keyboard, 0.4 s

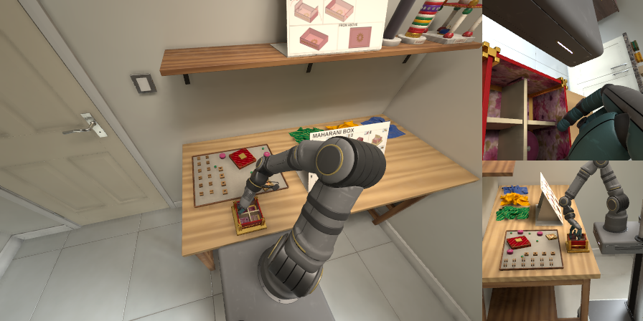R 6 640 307, -22 97 14, -53 0 -85, 26, tips 13 13 105, 13 65 105, 5 38 53. Base. Camera 715, 0 75 67, 100 0 0

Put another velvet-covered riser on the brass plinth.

> d1 r14
